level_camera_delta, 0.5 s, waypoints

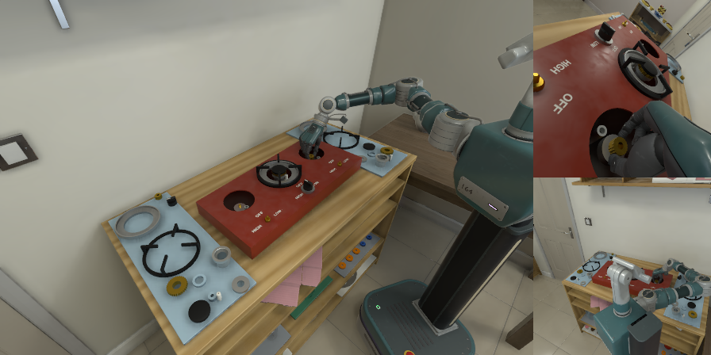R 172 653 995, 0 100 -1, -73 0 -68, 14, tips 16 27 124, 15 68 125, 7 45 69, -10 42 62, -21 41 56. Base. Camera 1558, -2 61 79, 100 4 0

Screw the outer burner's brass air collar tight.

R500500500500500500488t483509500i515491499m500500500r500500500l500500500 B500500500
